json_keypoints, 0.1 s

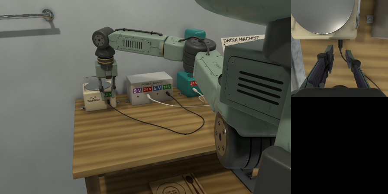R 886 2 92, 16 -2 -99, -30 -95 -3, 30. Base. Camera 32 341 458, 78 -48 -39, -54 -84 -3
{"arm": {"points": [867.2, 4.5, 210.0, 893.4, 25.7, 92.2, 878.3, -22.0, 90.9]}, "base": [0.0, 0.0, 0.000]}

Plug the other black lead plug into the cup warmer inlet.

{"arm": {"points": [835.2, 7.4, 229.8, 883.6, 49.8, 119.0, 857.2, -35.9, 111.2]}, "base": [0.2, 0.0, 0.000]}
